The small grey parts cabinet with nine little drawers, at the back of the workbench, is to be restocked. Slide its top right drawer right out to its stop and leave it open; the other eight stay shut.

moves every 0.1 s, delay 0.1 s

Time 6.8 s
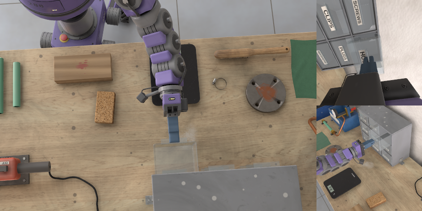C579 R513798283508500400500400500002e482758385

R499498516e507499512
R499498512
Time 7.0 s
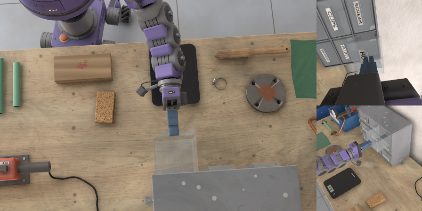C579 R513798288508500400500400500002e484757390

R500498510
R500498508
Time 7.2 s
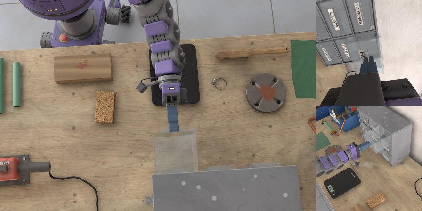C579 R513798290508500400500400500002e485757392

R500498507
hold
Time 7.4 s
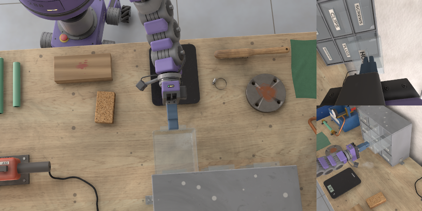C579 R512798292508500400500400500002e485757394

R500498504
hold
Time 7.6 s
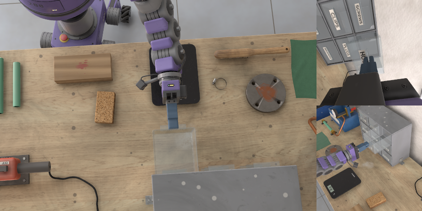C579 R512798292507500400500400500002e486757394

hold
R500498505500500499540
R500498506500500499540
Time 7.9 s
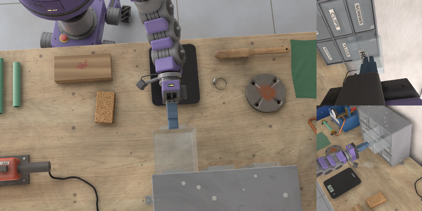C579 R512798292507500400500400500002e486757394

R500498506499500499540
R499499504499500499540
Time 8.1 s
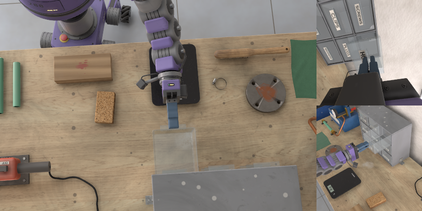C579 R513797293507500400500400500012e486756395

R498499507500500500540
R498498515500500500540e509496509
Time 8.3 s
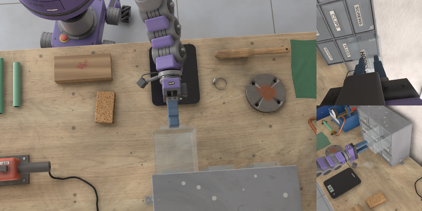C579 R513798293507500400499400500030e486757395

R498498525500500500540
R498499532500501500540
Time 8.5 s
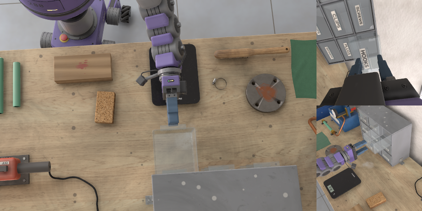C579 R512798296508500400500400500048e487756398

R497498533500501500537
R498498529
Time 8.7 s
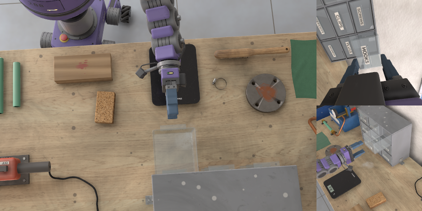C579 R512798303507500400500400500066e489756405

R498499521
R498500514
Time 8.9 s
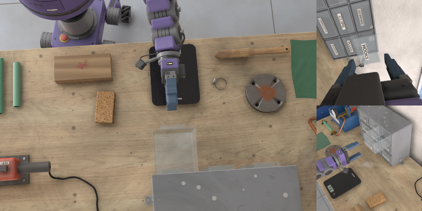C579 R512797309507500400500400500084e490755412

R499499508
R499498503500500499500
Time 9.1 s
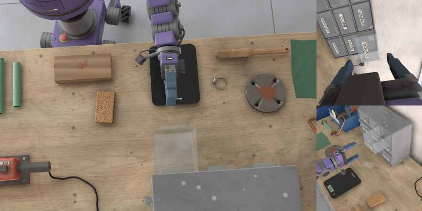C579 R511798312507500400500400500094e490756416

hold
hold
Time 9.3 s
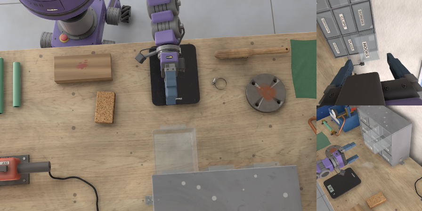C579 R511798313507500400499400500094e490756416

hold
hold
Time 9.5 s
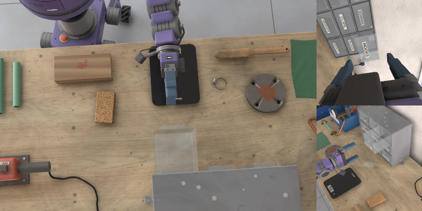C579 R511798312507500400499400500094e490756416

hold
hold
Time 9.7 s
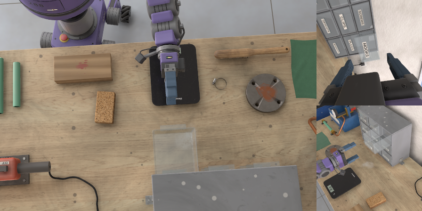C579 R511798312507500400499400500094e490756416

hold
hold
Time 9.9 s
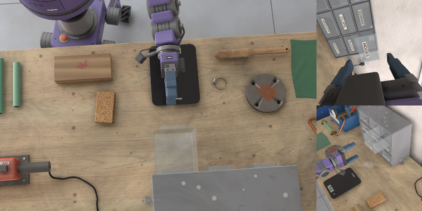C579 R511798312507500400499400500094e490756416

hold
hold
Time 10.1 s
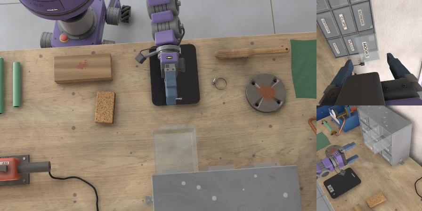C579 R511798312507500400499400500094e490756416

done
